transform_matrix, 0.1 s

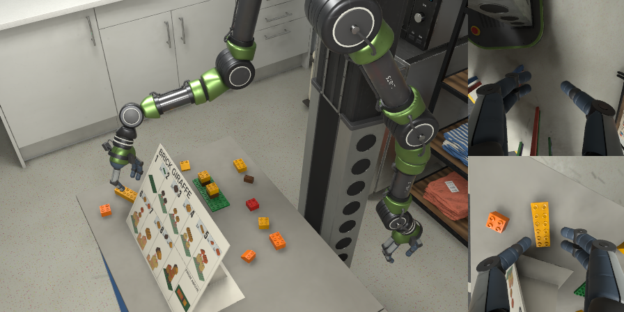R 536 -179 869, 0 0 -100, -78 -63 0, 46, tips 0 -32 145, 12 31 147, -12 31 146. L -239 262 684, -2 0 -100, -99 13 2, 46, tips 0 32 145, 12 -31 147, -12 -31 147. Base. Camera 551 972 1985, -23 -70 -68, -95 33 -2
right matrix: 0.627 -0.779 -0.003 0.536 -0.779 -0.627 0.004 -0.179 -0.005 0.000 -1.000 0.869; gripper: 0.046; thumb: 0.000 -0.032 0.145; index: 0.012 0.031 0.147; middle: -0.012 0.031 0.146
left matrix: -0.134 -0.991 -0.019 -0.239 -0.991 0.134 0.002 0.262 0.001 0.019 -1.000 0.684; gripper: 0.046; thumb: 0.000 0.032 0.145; index: 0.012 -0.031 0.147; middle: -0.012 -0.031 0.147
base: 0.000 0.000 0.000

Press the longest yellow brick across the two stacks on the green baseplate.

right matrix: 0.604 -0.797 0.004 0.548 -0.797 -0.604 0.004 -0.178 -0.001 -0.005 -1.000 0.863; index: 0.012 0.031 0.146
